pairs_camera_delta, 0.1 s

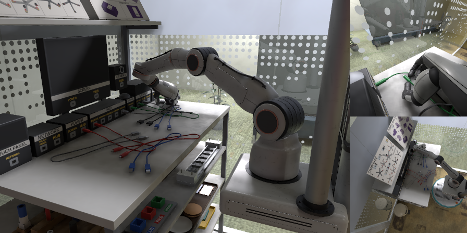R -48 -69 1612, -7 68 73, 99 -6 16, 7, tips 24 46 154, 25 88 156, 8 62 106, -14 57 94, -31 56 84. Base. Camera 415, -1 -95 -30

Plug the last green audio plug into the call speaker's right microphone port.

position x=+0 y=+3 z=+1 rotation rx=+0.1 ry=+0.0 rz=-0.1 grip=+1 thumb thumb_x=+0 thumb_y=-1 thumb_z=+0 index index_x=+0 index_y=+0 index_z=+0 middle middle_x=+0 middle_y=+0 middle_z=+0 ring ring_x=+0 ring_y=+0 ring_z=+0 little little_x=+0 little_y=+0 little_z=+0 | base forward=+0 left=+0 turn_left=+0.0
